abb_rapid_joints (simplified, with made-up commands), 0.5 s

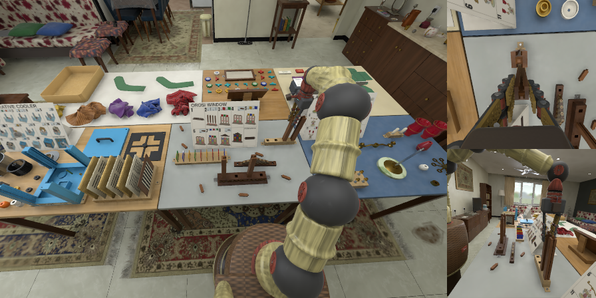R joints 16 39 17 61 -1 64 70, 711 -203 216, 0 -1 -100, -100 -7 0, 23. Torso joints 230. Base. Camera 5 193 916, 58 1 -82, 1 -100 0
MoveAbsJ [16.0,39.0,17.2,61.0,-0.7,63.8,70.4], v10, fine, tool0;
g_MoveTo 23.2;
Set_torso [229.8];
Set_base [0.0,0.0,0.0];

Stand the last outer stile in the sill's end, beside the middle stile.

MoveAbsJ [15.9,36.6,15.6,60.9,-0.2,67.9,67.4], v20, fine, tool0;
g_MoveTo 0.2;
Set_base [0.0,0.1,0.0];
